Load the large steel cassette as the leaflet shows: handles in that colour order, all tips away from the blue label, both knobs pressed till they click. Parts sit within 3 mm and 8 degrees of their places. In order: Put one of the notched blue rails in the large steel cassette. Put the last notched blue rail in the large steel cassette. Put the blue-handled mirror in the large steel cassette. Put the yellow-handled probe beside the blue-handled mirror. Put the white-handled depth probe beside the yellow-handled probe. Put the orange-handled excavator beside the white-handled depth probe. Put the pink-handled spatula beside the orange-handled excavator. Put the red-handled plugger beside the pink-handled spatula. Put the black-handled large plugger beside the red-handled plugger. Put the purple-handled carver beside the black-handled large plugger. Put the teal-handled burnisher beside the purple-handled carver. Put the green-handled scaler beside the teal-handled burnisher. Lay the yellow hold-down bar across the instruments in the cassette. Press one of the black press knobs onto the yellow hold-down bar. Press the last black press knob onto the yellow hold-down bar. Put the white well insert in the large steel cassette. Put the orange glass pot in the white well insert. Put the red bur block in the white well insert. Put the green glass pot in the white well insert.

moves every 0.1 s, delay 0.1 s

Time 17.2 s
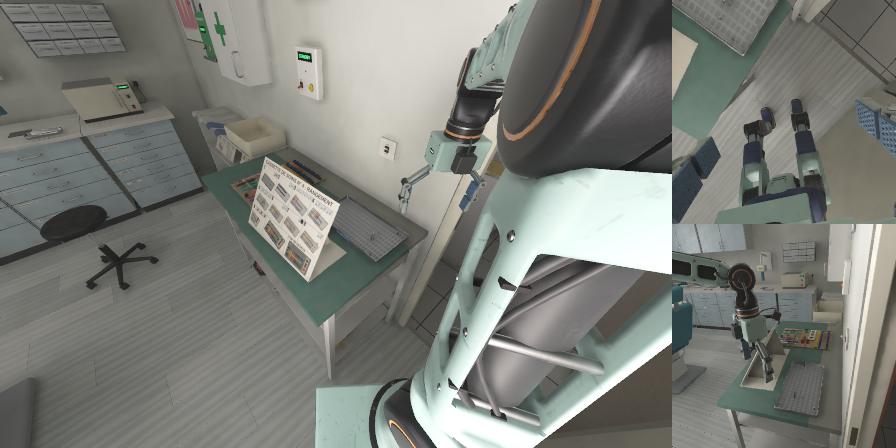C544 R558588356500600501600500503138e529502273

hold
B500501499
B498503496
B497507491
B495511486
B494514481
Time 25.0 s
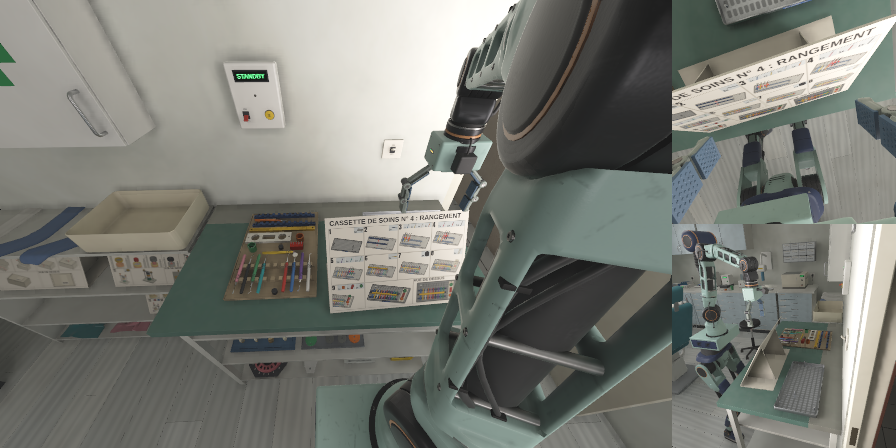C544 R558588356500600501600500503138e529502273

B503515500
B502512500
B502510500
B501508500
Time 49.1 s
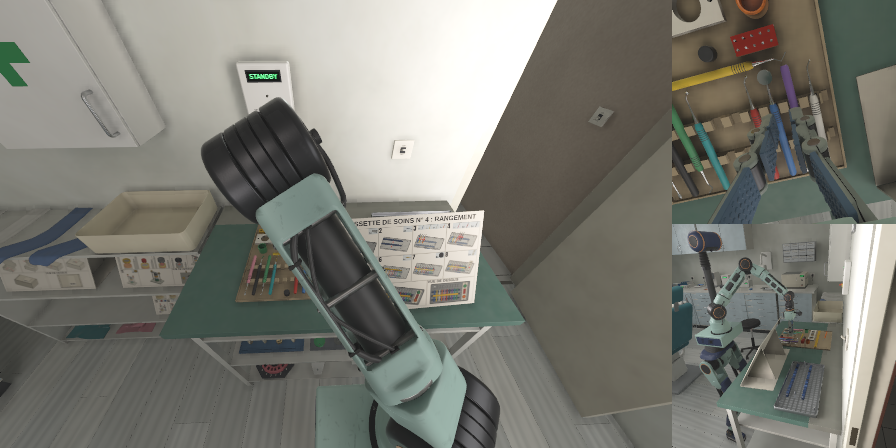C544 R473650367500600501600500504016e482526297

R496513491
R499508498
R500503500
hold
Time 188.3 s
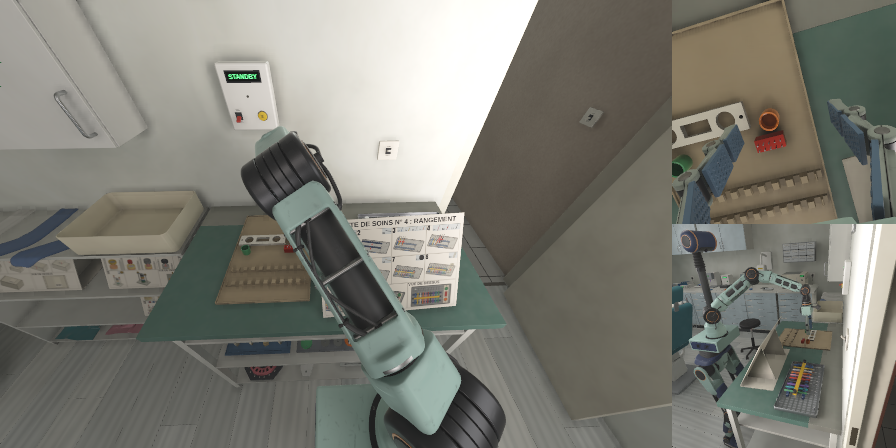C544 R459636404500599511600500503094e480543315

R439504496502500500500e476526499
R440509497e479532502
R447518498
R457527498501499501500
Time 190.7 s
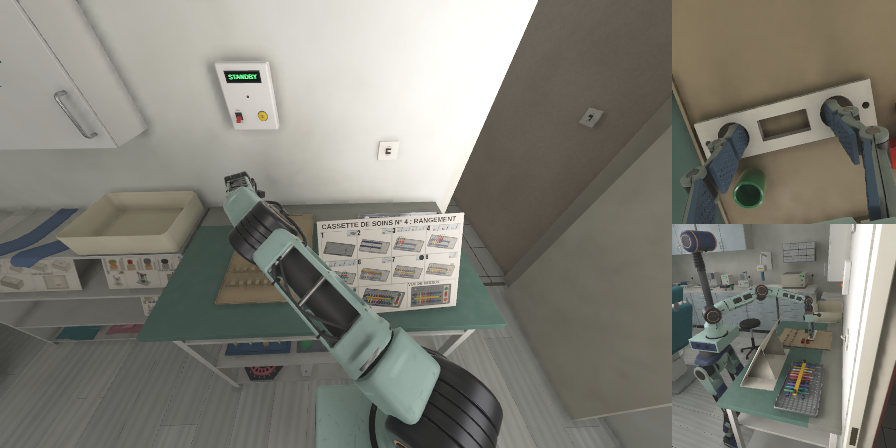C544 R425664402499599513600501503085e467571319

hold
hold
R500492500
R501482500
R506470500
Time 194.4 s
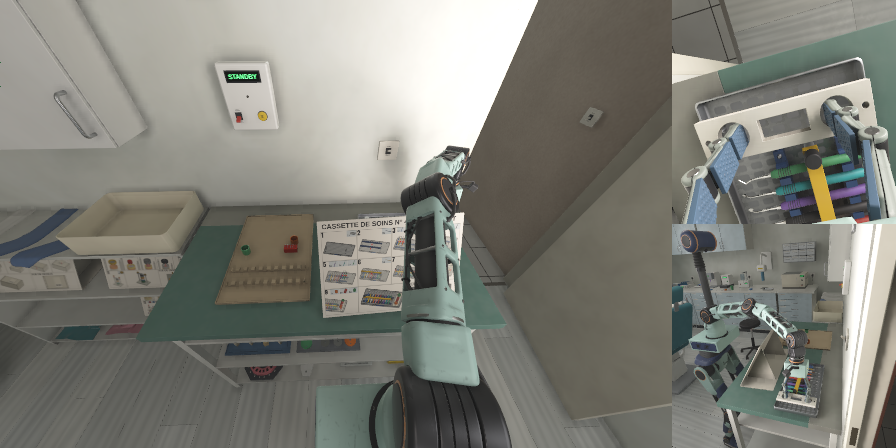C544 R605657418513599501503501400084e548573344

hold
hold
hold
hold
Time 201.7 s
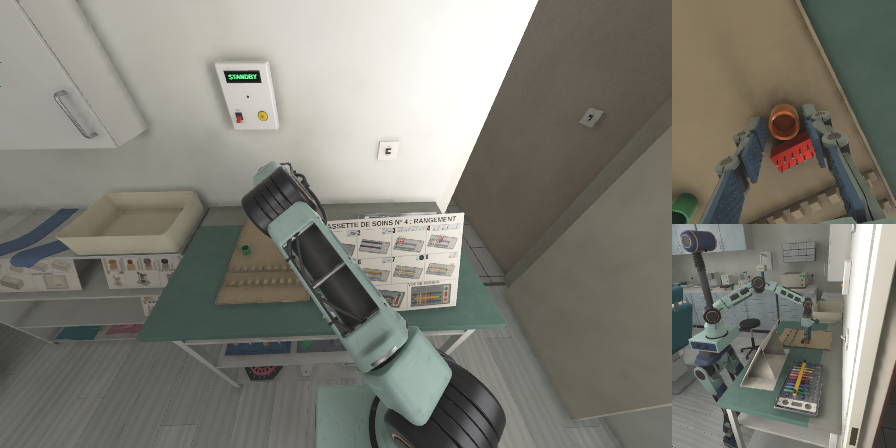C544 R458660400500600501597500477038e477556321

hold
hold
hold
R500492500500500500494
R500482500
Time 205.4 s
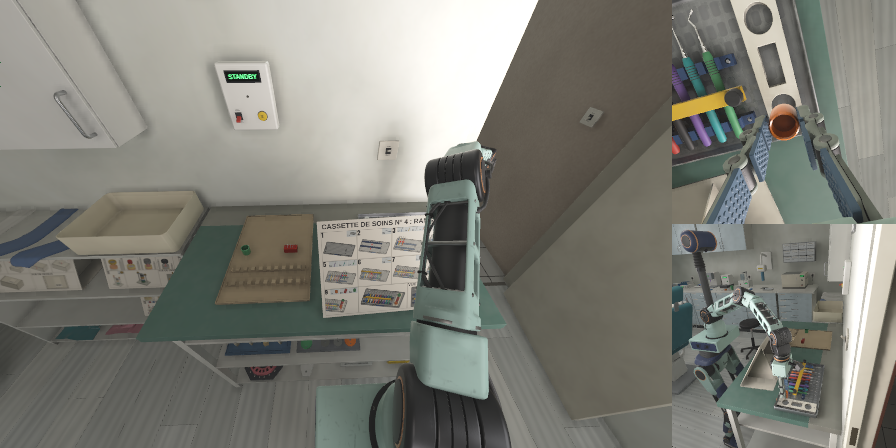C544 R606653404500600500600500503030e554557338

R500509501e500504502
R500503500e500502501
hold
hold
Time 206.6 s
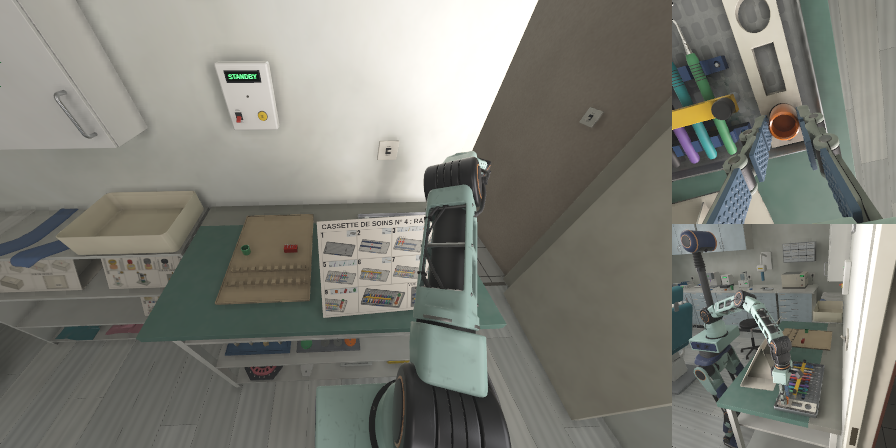C544 R606659404500600501600500503030e555560339

R500506500
R500504500
hold
hold
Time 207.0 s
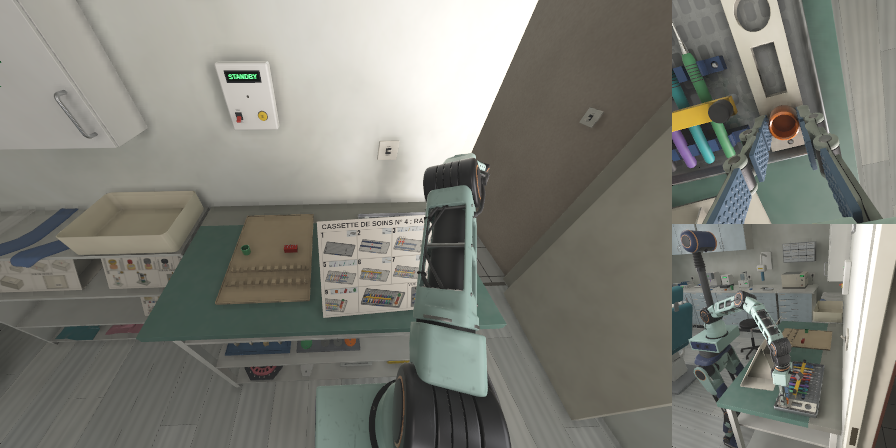C544 R606661404500600501600500503030e555560339

R500502500500500500511
hold
hold
hold
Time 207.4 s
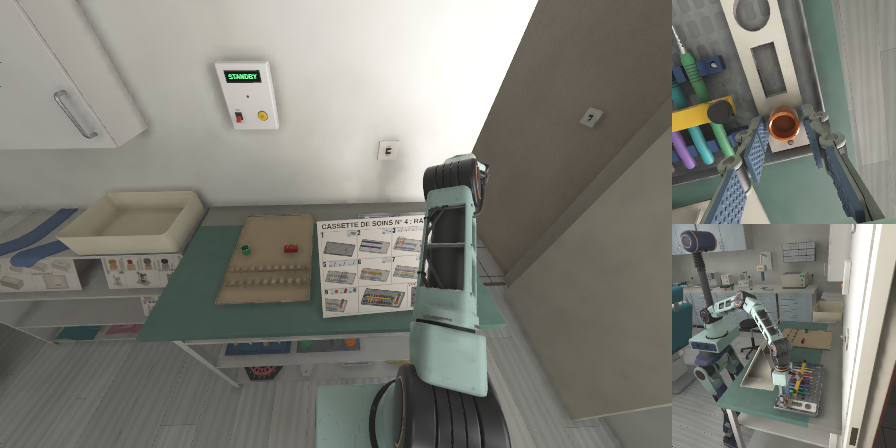C544 R606661404500600501600500503041e554560339

R500499500
hold
hold
R500492500
R500482500
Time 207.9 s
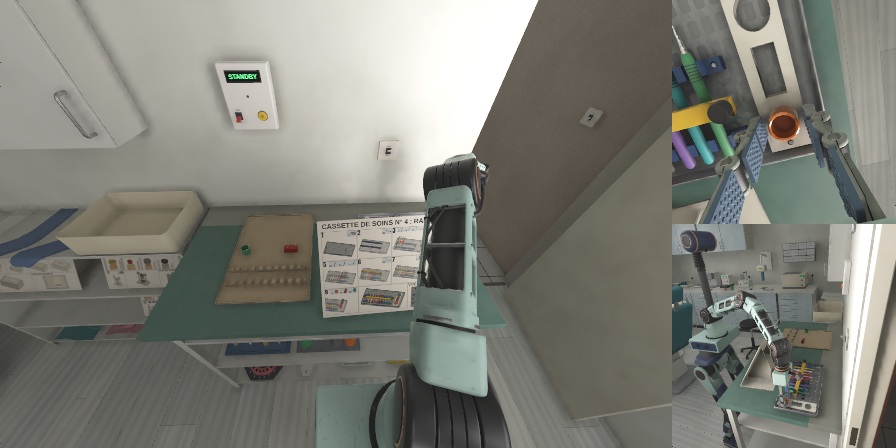C544 R606660404500600501600500503041e554560339

R500469500
R498459500
R492449500
R482446500499502500489
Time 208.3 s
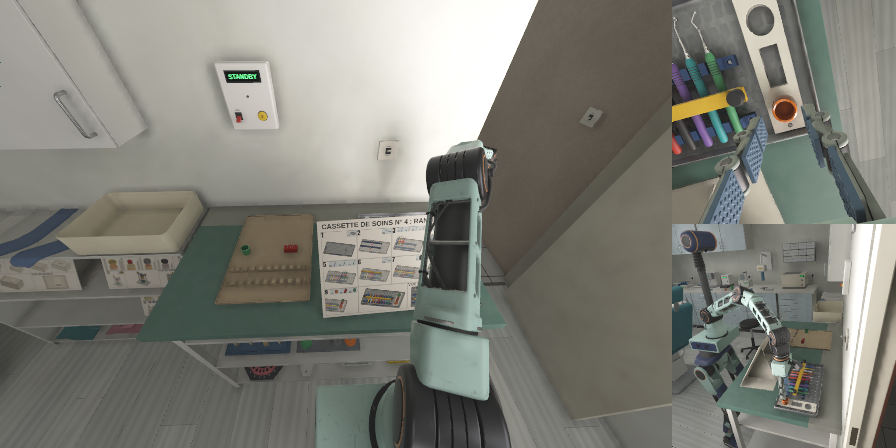C544 R605643404500600501600500503041e552551336

R468452501499506500500e474475492
R455463503500509500500
R445477504500512499500
R439488504499514499500
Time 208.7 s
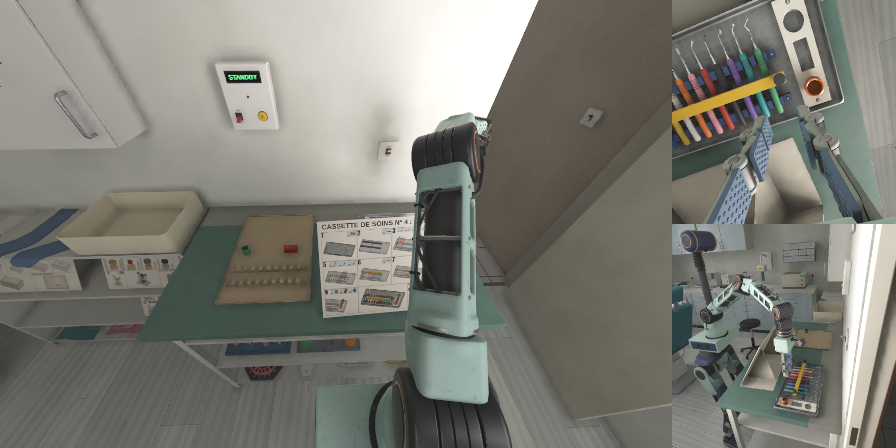C544 R587627406501600502599500490030e539540332

R437496504499515500500
R437499504500516500500
R438499503500517499500e460496493
R436499504500519499500e460499493
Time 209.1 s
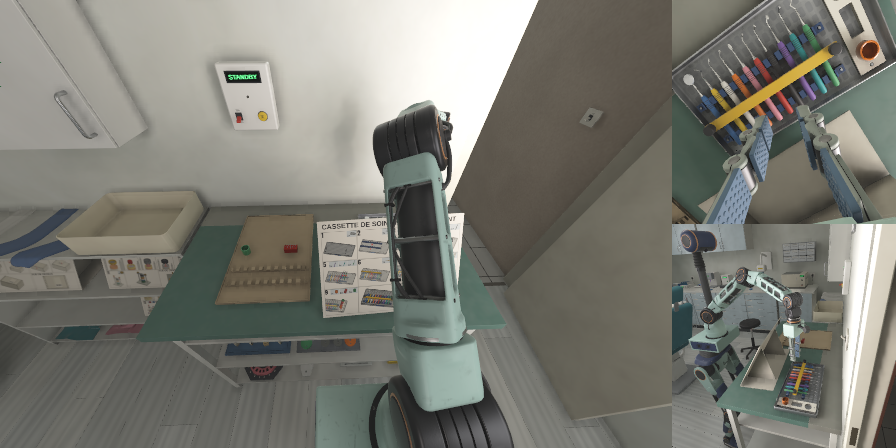C544 R560625407502600502594499467030e522536328

R436500504500520500500e464501493
R438499504500520500500e466502493
R437499503500520500500e467505494
R437499504500520499500
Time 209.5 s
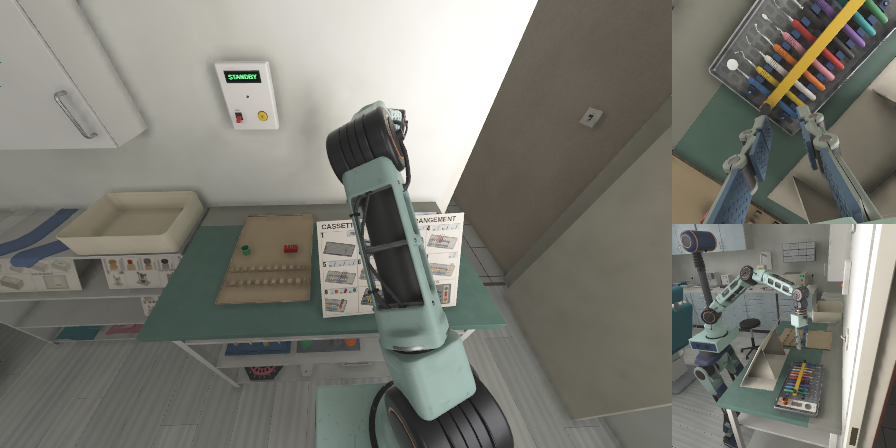C544 R532625409503600501580498440030e506537325

R436500504501521499500
R437500504501521499500
R437499504501521500500
R438499502501520500500
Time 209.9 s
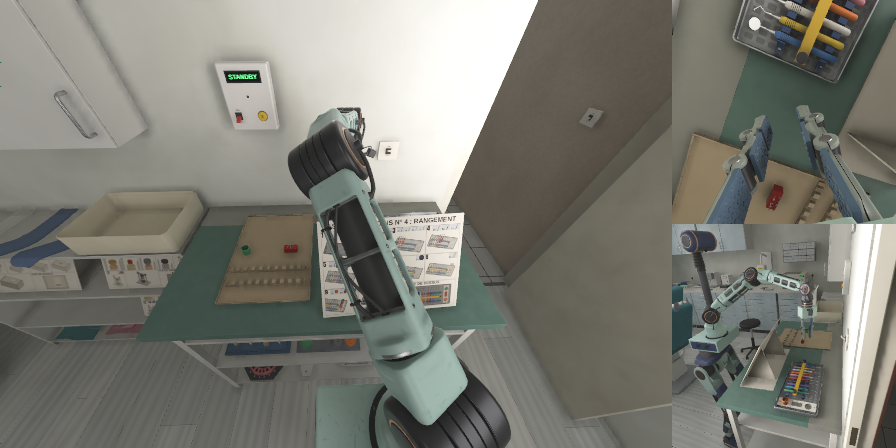C544 R504625411505600501558498418030e494542323

R438500499501520499500
R438500494501519499500e473516493
R439501485501518500500e471511486
R443502476502517500500
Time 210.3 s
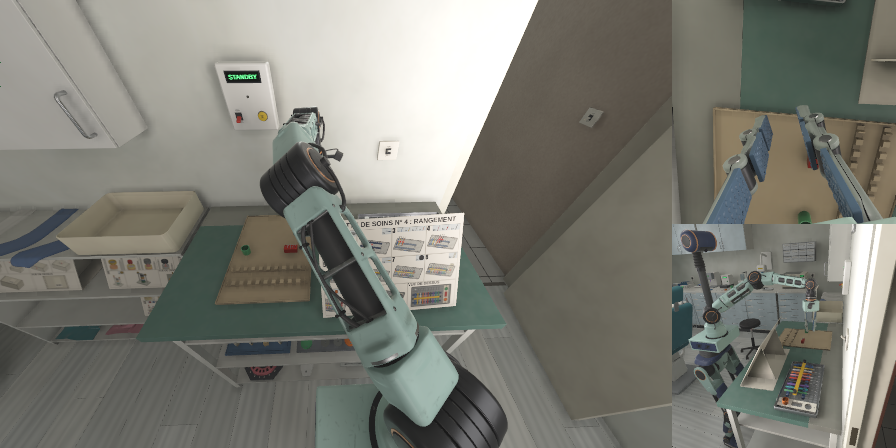C544 R478625408507600501532499405030e482548320

R450507466502516500500
R457513461501515500500
R467527466500513500500
R477540476500510500500
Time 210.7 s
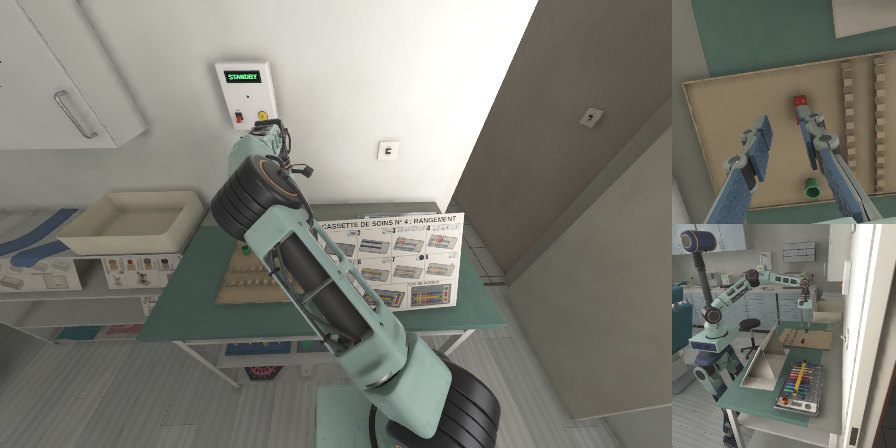C544 R458631394507600501511501401030e471546308

R489543488500507500500
R496537495500504500500
R499528498500502500500
R499519500
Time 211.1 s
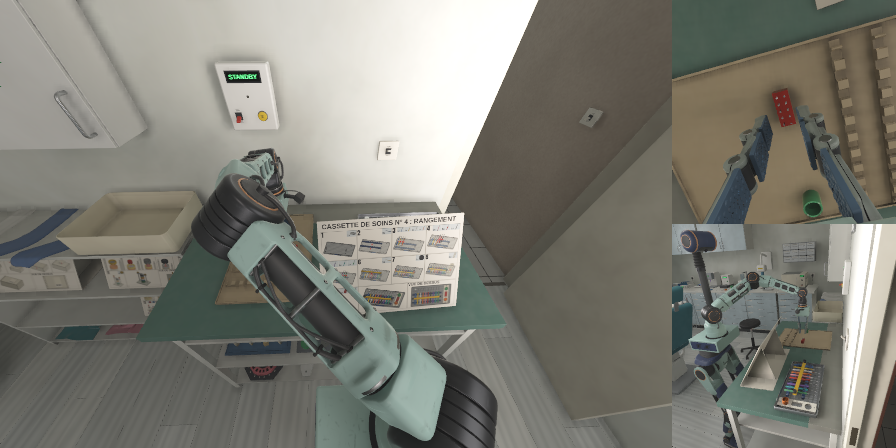C544 R455647390508600501503501400030e466551306

R500510500
hold
hold
hold
R500507501
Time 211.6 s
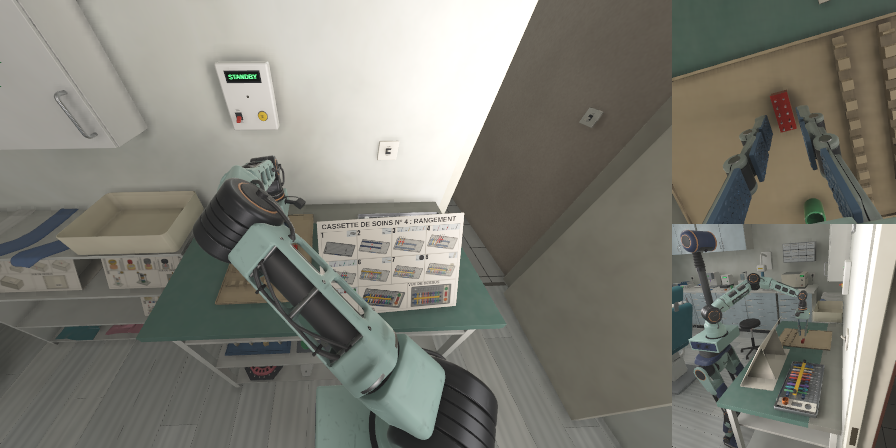C544 R455650390508600501503501400030e466552307

R500514501e496509501
R500519501
R500521500
R500518500500499500500
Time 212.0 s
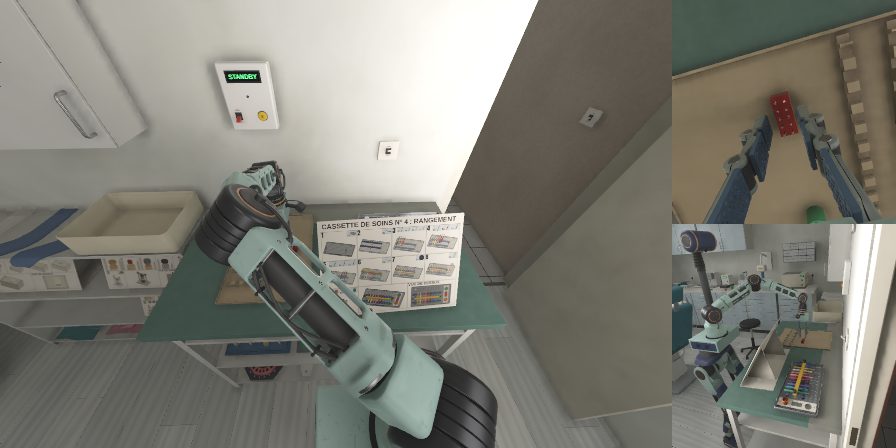C544 R455655390508600501503501400030e465556307

R500514500
R500507500
hold
hold
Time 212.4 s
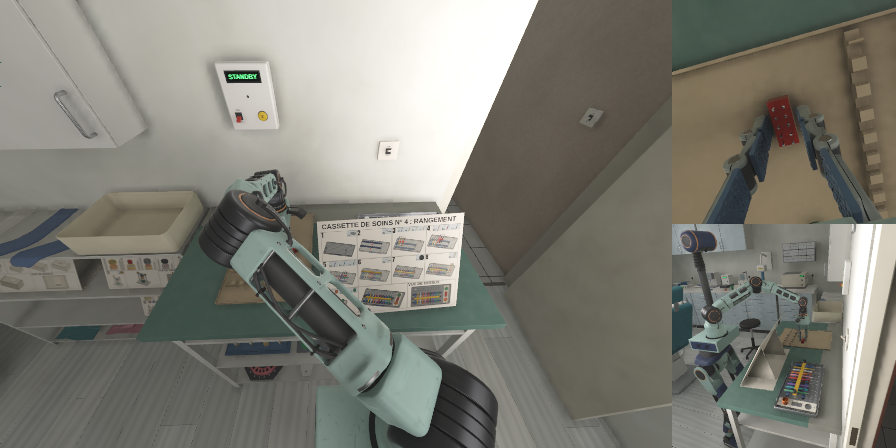C544 R455661390508600501504500400030e464558309

R500499500500500500484
hold
hold
hold
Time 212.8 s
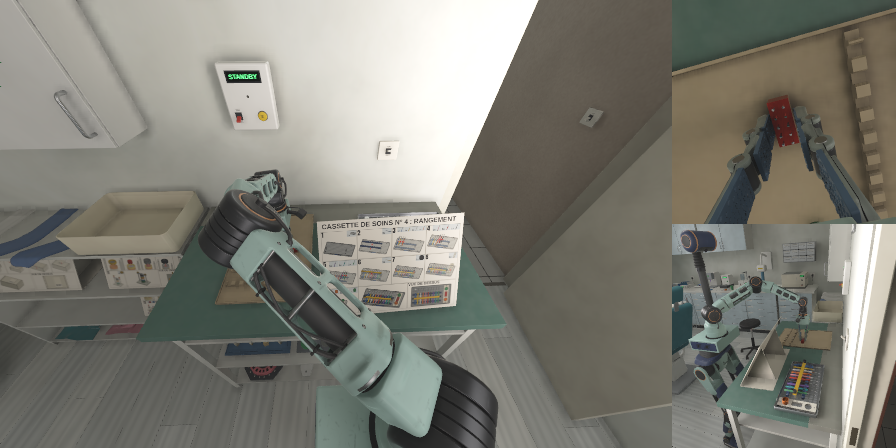C544 R455661390508600501504500400021e464558309

hold
R500500500500500500492
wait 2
R500492500
R501483500
R508473501
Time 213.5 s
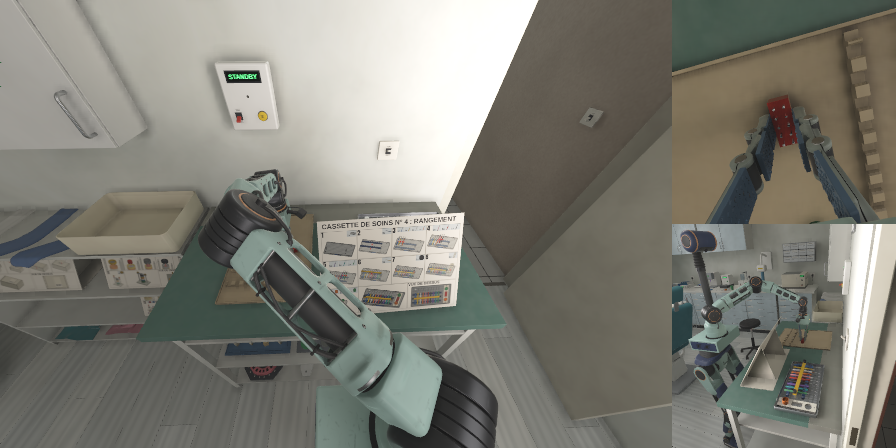C544 R455660390508600501504500400021e464558308

R518468503500499500500
R534470507500494500500
R549477509499490500500e518479505
R558486511499487501500e521481509
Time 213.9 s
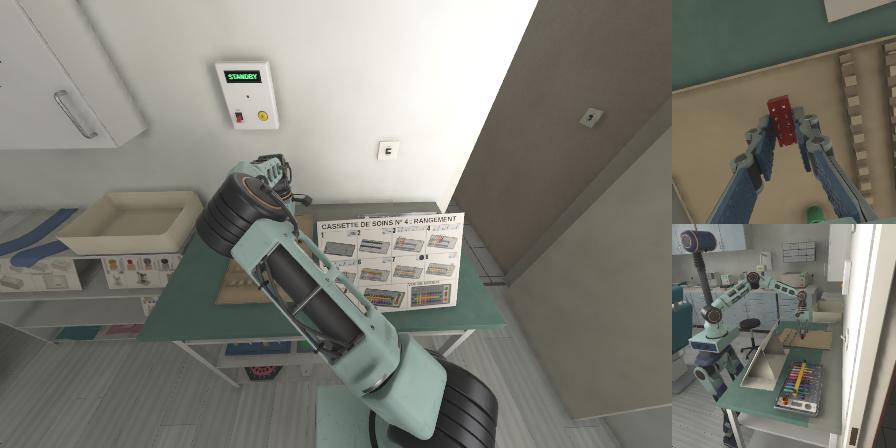C544 R466646392507600502510501400021e471547308

R560492512499485501500
R560496511499483500500
R560498511500482500500
R561499511500480500500
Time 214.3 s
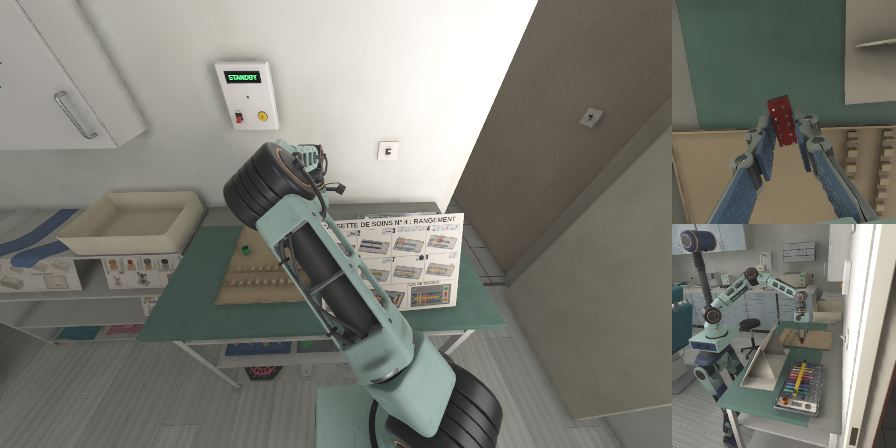C544 R492643397506600502532500405021e482540314

R561500511500479500500
R561500511500478500500e532495517
R560500511500478501500e533497516
R560500512501477501500
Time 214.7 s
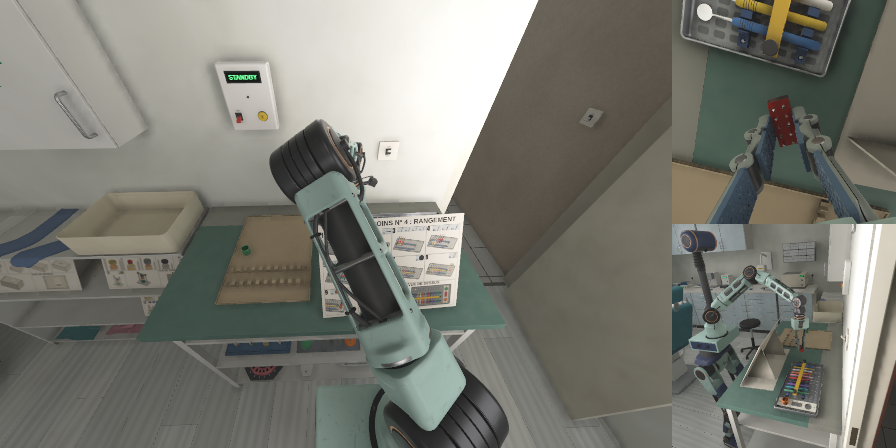C544 R519643401504600503560500420021e497538322

R561499512501477500500
R561499511501477499500
R560500511501478500500
R560500511501478500500
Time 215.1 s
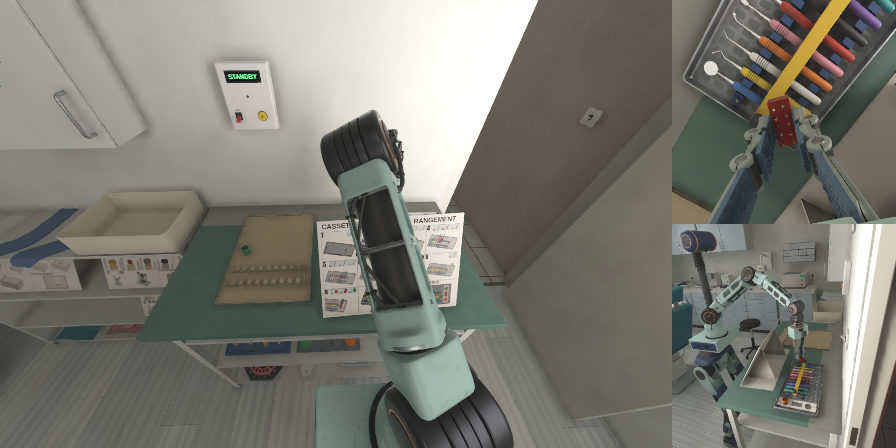C544 R545643406503600506584501446021e514538329

R560500512501479500500e539511515
R561499512501479499500
R561500512501480499500
R561502511501482499500
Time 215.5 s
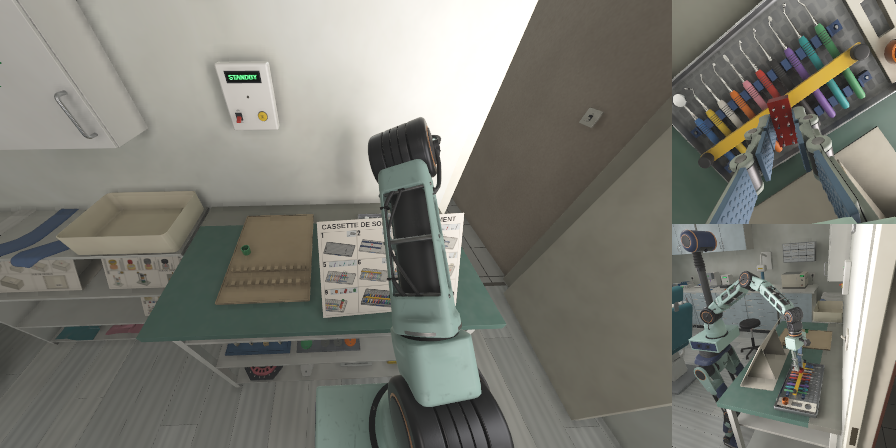C544 R571643411501600506597501474021e533544335

R560505511501484500500
R556509511501486500500
R551513510502489499500
R538519507502493499500
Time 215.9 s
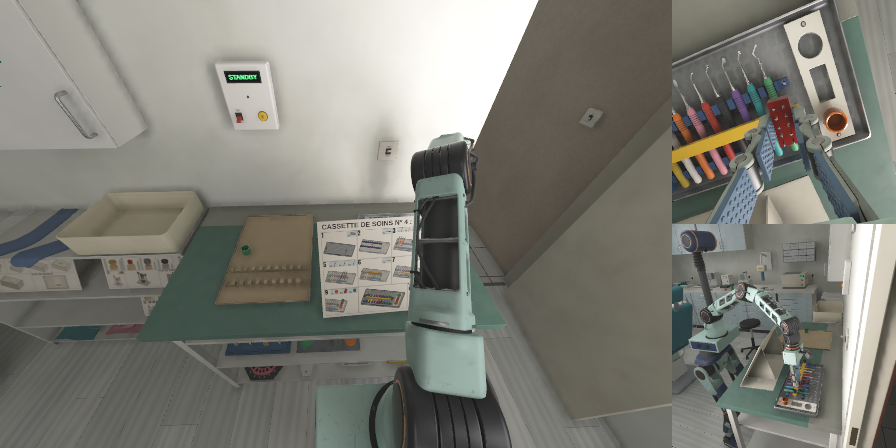C544 R596646416500600507600501497021e552558338

R525523505501496500500
R512522503501498500500
R503517502
R499508501
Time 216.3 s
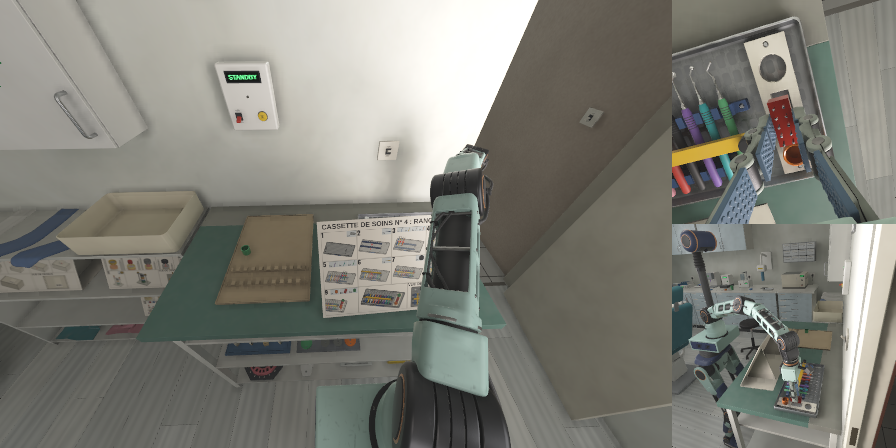C544 R606655417499600508600501503021e559566339

R499503500500500499500
R500500500
hold
hold
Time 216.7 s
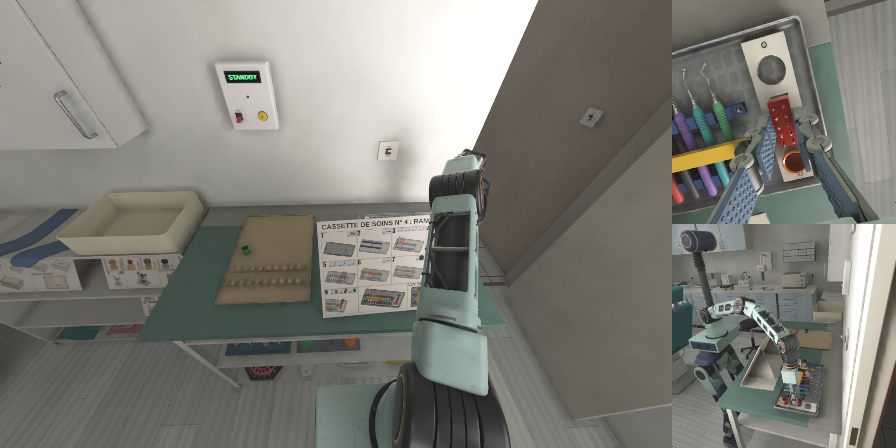C544 R606656417500600508600500503021e559566340

R500502500
R500505500
R500506500
R500506500
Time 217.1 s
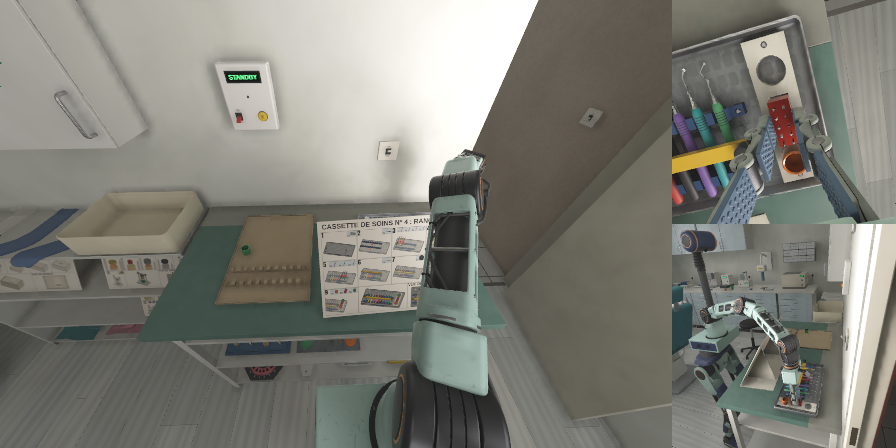C544 R606658417500600508600500503021e559567340

R499505500
R500505500
R500505500
R500505500
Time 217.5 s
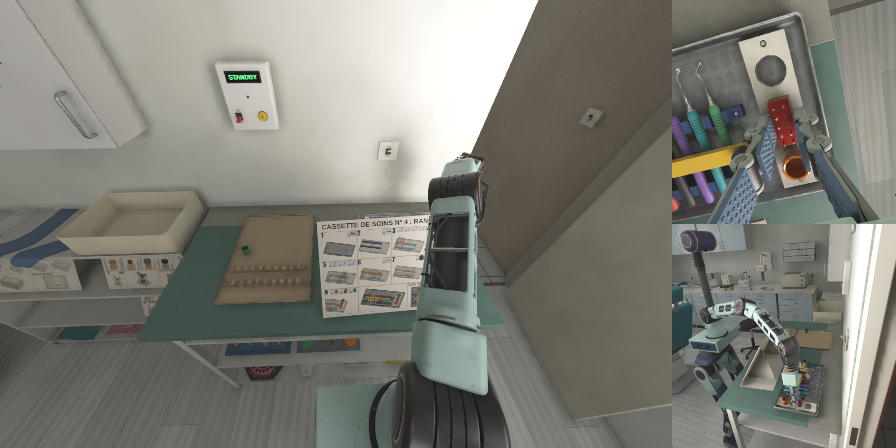C544 R606660417500600508600500503021e559568340

R500504500
hold
R500500500
hold
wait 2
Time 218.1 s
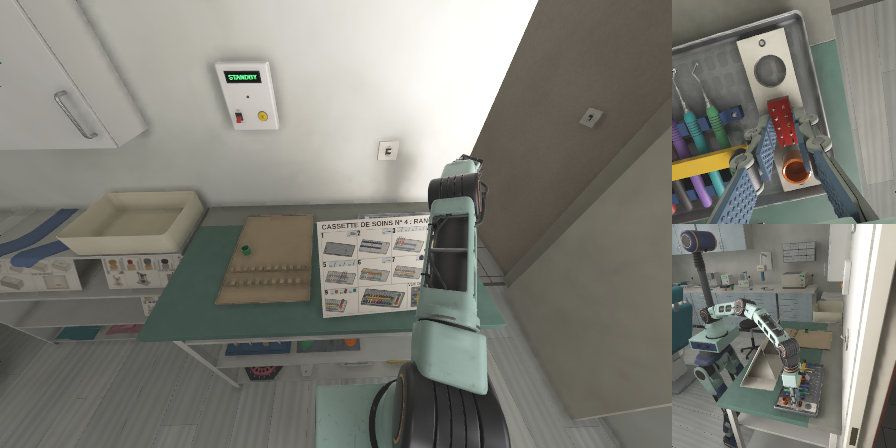C544 R606661417500600508600500503021e559568340

hold
hold
R500500500500500500510
hold
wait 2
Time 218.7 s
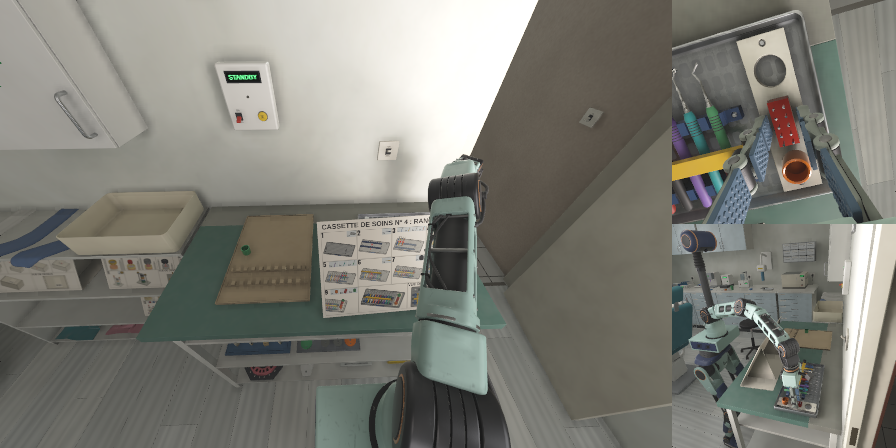C544 R606661417500600508600500503031e559568340

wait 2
R500492500
R499482500
R495470499
R487464498
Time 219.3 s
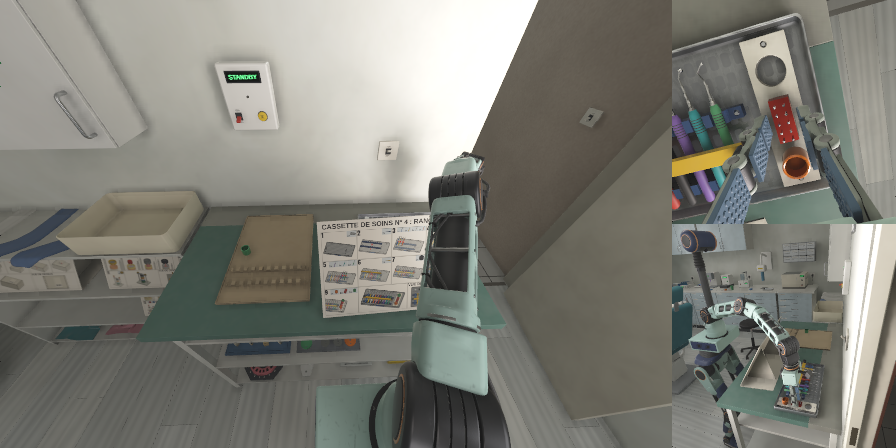C544 R605656417500600509600500503031e558564339

R470463497
R454470495500500500510
R443479495501500500500
R439487494
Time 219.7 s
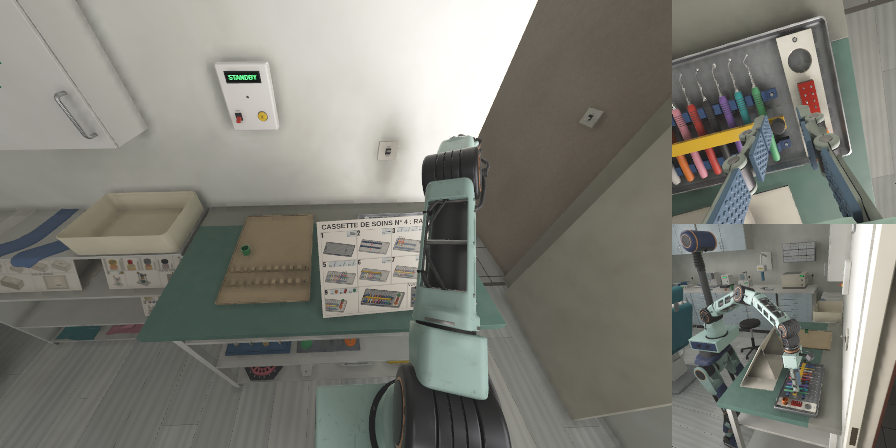C544 R591642416500600510600500503034e544547335

R439494494501500501500e460474488
R438497494
R438499494501500500500
R438499494
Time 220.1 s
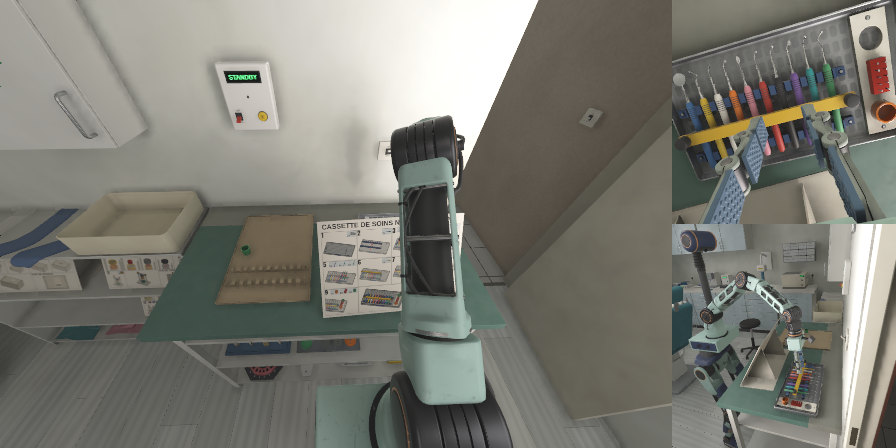C544 R564639414500599512600500503041e528537330

R437499493501500500500
R437499494501500501500
R438499494501500501500e469492486
R439499494502500500500e468494486
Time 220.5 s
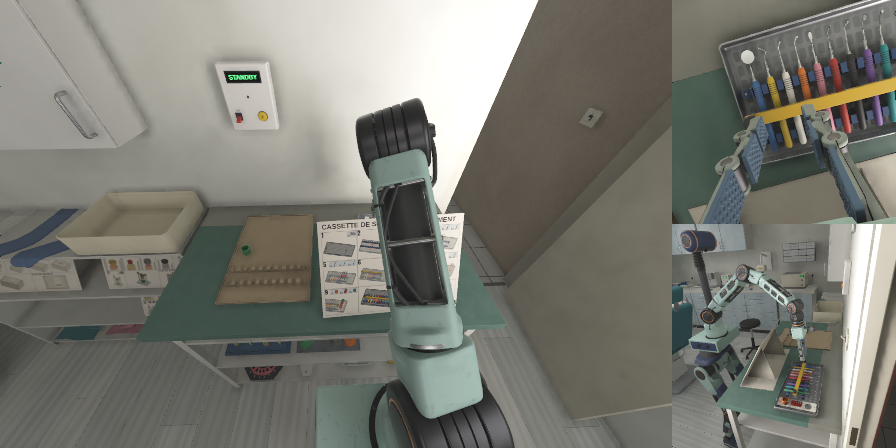C544 R540639411500599514600500503041e517532325

R438500494502500500500e470496486
R437499494e471498486
R438499494502499500500e472499487
R438500493502499500500e473500486
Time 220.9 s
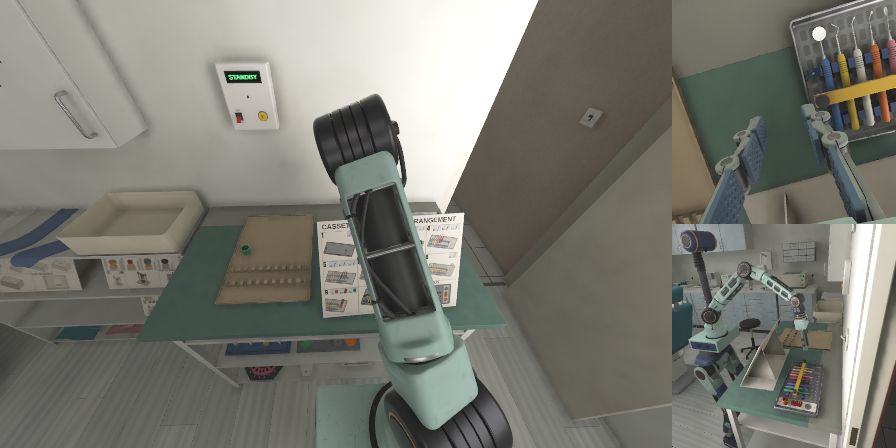C544 R509638409500599517600500503041e501530317

R437500491502500501500e473502486
R439500491502500501500e473504486
R438500490502500500500
R438500488502500500500
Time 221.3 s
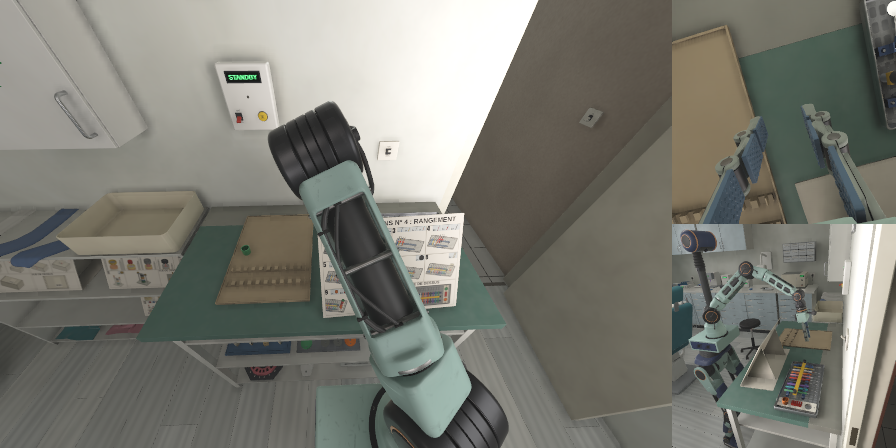C544 R482638405499598520600500503041e488532311

R438501487
R439501486502500501500
R441501485502500500500
R439501483
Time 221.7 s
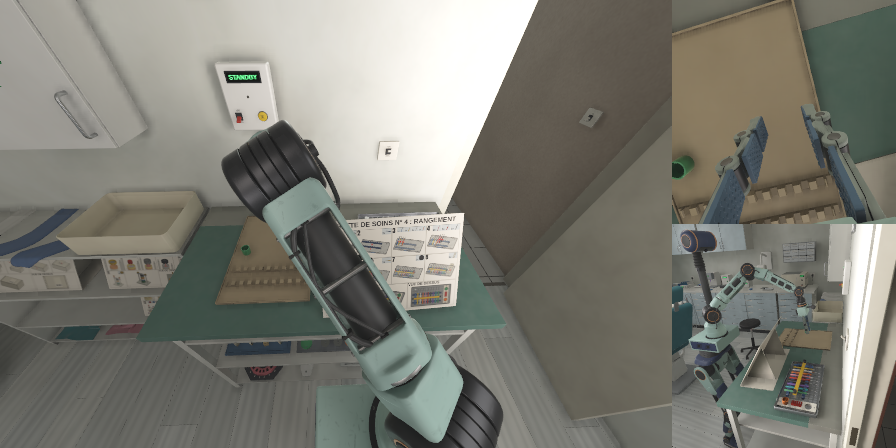C544 R459639400500598522600500503041e480535307

R440503483501499500500
R440505483502499501500e474519487
R443507483502500501500
R449511485
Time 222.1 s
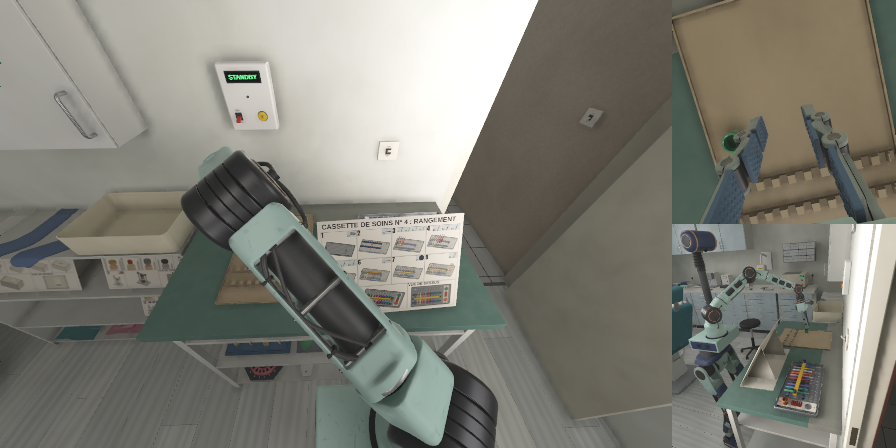C544 R429640392499597524600500503041e466544300

R460516489
R472520492
R485519496
R495516499
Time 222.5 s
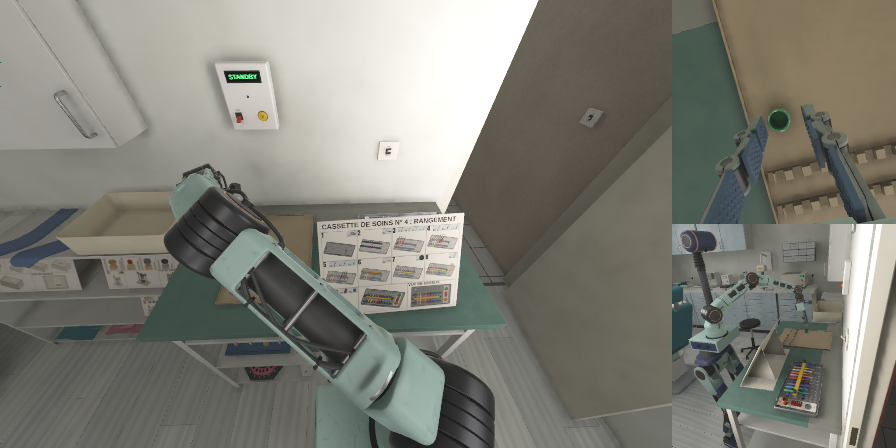C544 R414647387500597525600500503041e461554300

R499510500
hold
R500500500501500500500
hold
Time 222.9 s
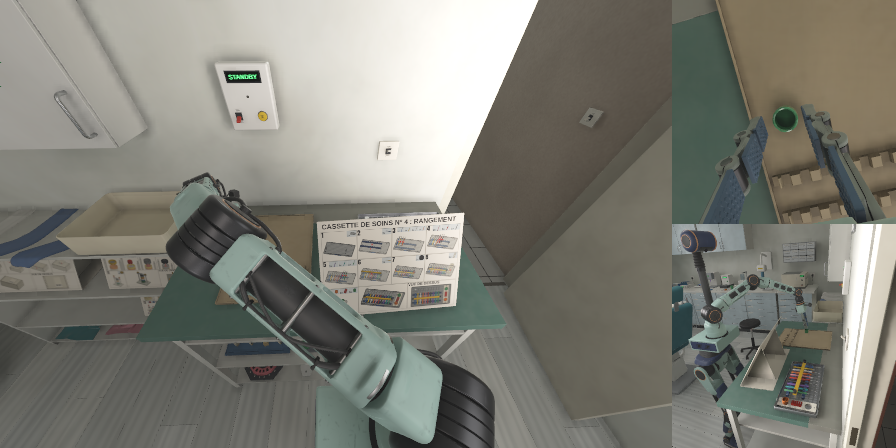C544 R413651387499597525600500503041e460555300

hold
R500506500
R500512499
R500517499
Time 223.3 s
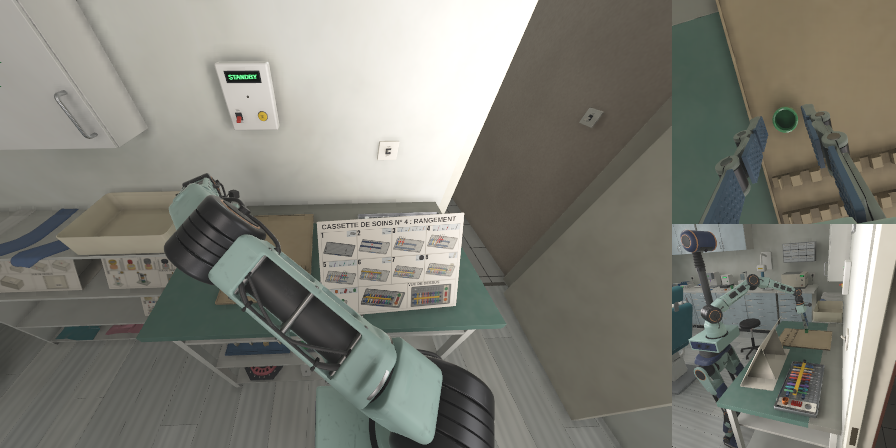C544 R413652387499597526600500503041e460556300

R499518499
R499516500500500501500
R500511500
R501506501
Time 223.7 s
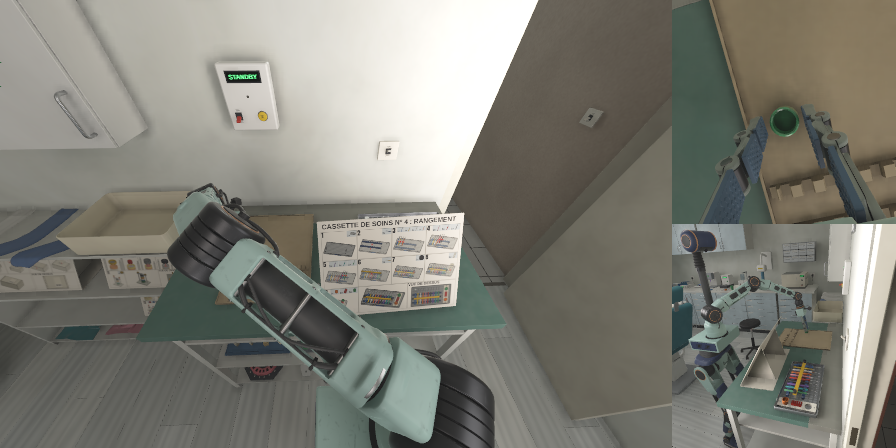C544 R413659387499597525600501503041e459558301

hold
R500500500
R500499499500500500484
hold
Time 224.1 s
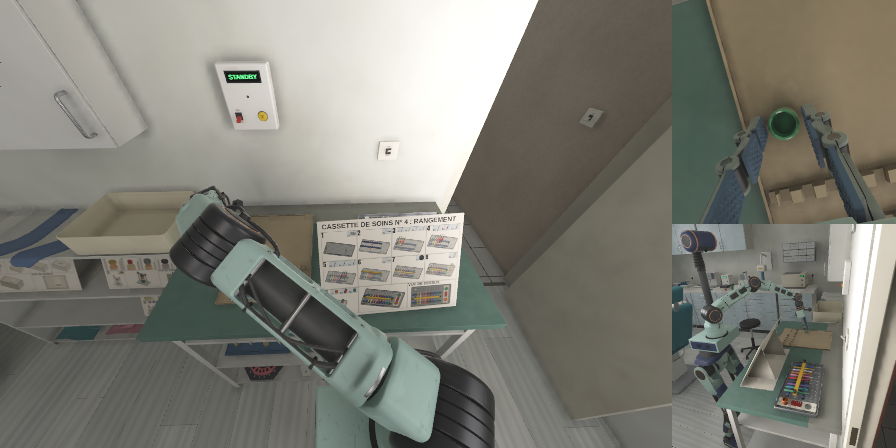C544 R413660387498597525600501503041e459558301

hold
hold
hold
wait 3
R500492501
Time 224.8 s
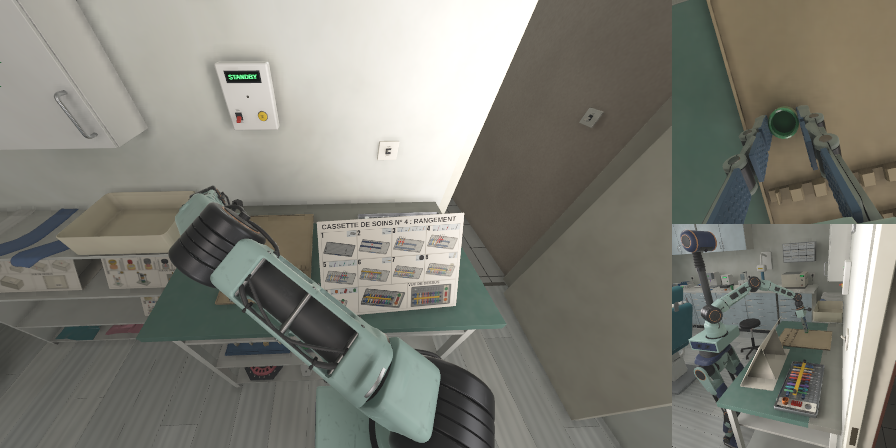C544 R413660387498597525600501503031e459558301

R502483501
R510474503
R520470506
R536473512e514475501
